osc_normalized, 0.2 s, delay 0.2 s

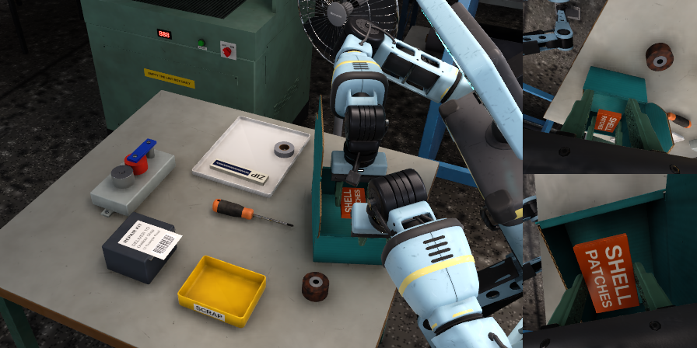R 414 -50 122, -1 -1 -100, 100 -9 -1, 55. L 408 136 192, -5 -42 -91, 100 -8 -1, 40. Base. Camera 649 856 948, -3 -77 -64, -100 3 1

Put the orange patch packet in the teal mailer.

[0.000, 0.000, 0.000, 0.000, 0.000, 0.000, 0.04, 0.000, 0.000, 0.000, 0.000, 0.000, 0.000, 0.27, 0.000, 0.000, 0.000]
